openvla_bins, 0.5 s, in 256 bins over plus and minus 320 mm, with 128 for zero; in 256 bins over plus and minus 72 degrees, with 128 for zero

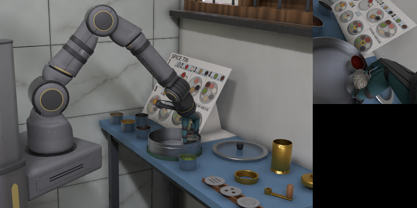R 116 114 1567, -2 97 26, 61 -20 77, 34, tips 13 7 105, 13 70 105, 5 38 53. Base. Camera 1384, 1 -96 -27

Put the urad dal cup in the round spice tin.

128 132 129 128 128 128 61 128 128 128 128 128 128 128 128 128 128 128 128
